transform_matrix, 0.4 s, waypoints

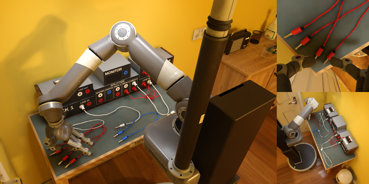R 391 429 66, -4 -5 -100, -60 -79 7, 31, tips 0 -28 158, 30 120 161, 0 26 160, -30 124 157. Camera -363 570 996, 63 -45 -63, -55 -83 4
matrix: 0.796 -0.605 -0.037 0.391 -0.606 -0.794 -0.055 0.429 0.004 0.066 -0.998 0.066; gripper: 0.031; thumb: 0.000 -0.028 0.158; index: 0.030 0.120 0.161; middle: 0.000 0.026 0.160; ring: -0.030 0.124 0.157

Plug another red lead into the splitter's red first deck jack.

matrix: 0.800 -0.599 -0.037 0.391 -0.600 -0.798 -0.054 0.429 0.003 0.066 -0.998 0.054; gripper: 0.032; thumb: 0.000 -0.029 0.159; index: 0.030 0.125 0.157
